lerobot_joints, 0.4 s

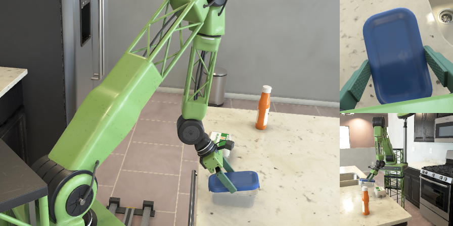R joints -9 46 142 -131 45 8, 675 -37 85, 45 -47 -76, -72 -69 0, 97. Torso joints 816. Base. Camera -353 -825 911, 61 67 -42, 76 -65 6
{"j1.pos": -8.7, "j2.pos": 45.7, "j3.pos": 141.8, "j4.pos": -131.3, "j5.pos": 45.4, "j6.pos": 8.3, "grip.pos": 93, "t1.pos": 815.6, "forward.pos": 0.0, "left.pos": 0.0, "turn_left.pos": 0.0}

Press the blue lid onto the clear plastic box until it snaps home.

{"j1.pos": -6.8, "j2.pos": 45.5, "j3.pos": 140.3, "j4.pos": -132.4, "j5.pos": 41.3, "j6.pos": 6.9, "grip.pos": 84, "t1.pos": 815.6, "forward.pos": 0.0, "left.pos": 0.0, "turn_left.pos": 0.0}
